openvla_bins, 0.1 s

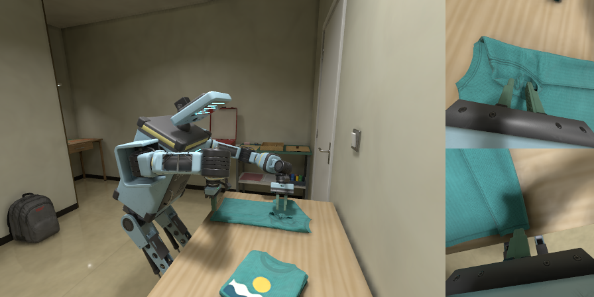R -44 298 1049, 2 98 20, -31 20 -93, 0. L 292 297 1044, -13 95 -30, -95 -4 30, 24. Base. Camera 1346, -2 -98 -20

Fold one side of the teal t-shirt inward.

128 128 128 128 128 128 1 129 122 130 139 129 125 56 128 128 128
